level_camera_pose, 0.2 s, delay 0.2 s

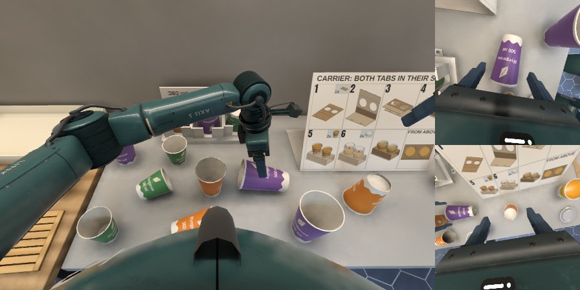R 415 261 295, -1 96 29, 100 1 0, 79. L 119 428 331, 26 97 -4, -13 -1 -99, 89. Base. Head 0 49. Camera 554, 0 75 66, 100 0 0
R604565324499596529600501500079 L530607333526597496487499401089 B500500500 E500500

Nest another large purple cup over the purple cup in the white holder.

L534620332526597496487499401083
